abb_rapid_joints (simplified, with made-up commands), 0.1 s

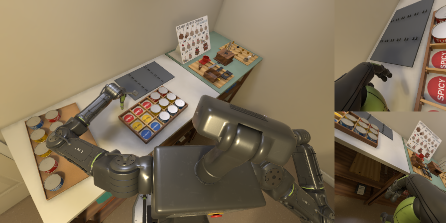R joints -48 49 64 134 88 -73 -15, 277 -399 145, 7 5 -100, 92 38 8, 28, tips 15 25 124, 24 68 125, 6 69 125, -10 40 66, -22 39 59. L joints 53 56 -54 100 49 -67 39, 549 303 82, -1 1 -100, -100 1 1, 82, tips 15 2 124, 24 -96 126, 6 -95 126, -10 -41 66, -21 -39 60. Torso joints 459. Base. Camera -90 165 851, 59 -14 -80, -7 -99 12
T_ROB_R: MoveAbsJ [-48.2,48.6,64.1,133.8,87.7,-73.1,-15.5], v10, fine, tool0;
T_ROB_R: g_MoveTo 28.3;
T_ROB_R: Set_thumb [15.3,25.2,124.2];
T_ROB_R: Set_index [23.7,68.3,125.4];
T_ROB_R: Set_middle [5.9,68.7,124.8];
T_ROB_R: Set_ring [-9.7,40.4,65.8];
T_ROB_R: Set_little [-21.7,39.2,59.5];
T_ROB_L: MoveAbsJ [52.9,56.3,-54.4,99.7,48.8,-67.2,38.9], v10, fine, tool0;
T_ROB_L: g_MoveTo 82.1;
T_ROB_L: Set_thumb [15.1,1.6,124.5];
T_ROB_L: Set_index [23.7,-95.5,125.5];
T_ROB_L: Set_middle [6.1,-95.5,125.6];
T_ROB_L: Set_ring [-9.9,-40.7,65.8];
T_ROB_L: Set_little [-21.4,-38.8,59.9];
Set_torso [458.7];
Set_base [0.0,0.0,0.0];

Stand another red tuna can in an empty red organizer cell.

T_ROB_R: g_MoveTo 28.4;
T_ROB_R: Set_thumb [15.0,24.9,123.9];
T_ROB_R: Set_index [23.8,68.7,125.1];
T_ROB_R: Set_middle [5.9,68.8,124.8];
T_ROB_R: Set_ring [-9.8,40.1,65.4];
T_ROB_R: Set_little [-21.6,39.3,59.5];
T_ROB_L: MoveAbsJ [48.5,66.4,-51.7,101.3,55.4,-61.1,33.4], v500, fine, tool0;
T_ROB_L: Set_thumb [15.2,2.5,124.5];
T_ROB_L: Set_index [23.6,-95.7,125.5];
T_ROB_L: Set_middle [6.2,-96.0,125.6];
T_ROB_L: Set_ring [-9.9,-40.7,65.3];
T_ROB_L: Set_little [-21.4,-38.7,59.8];
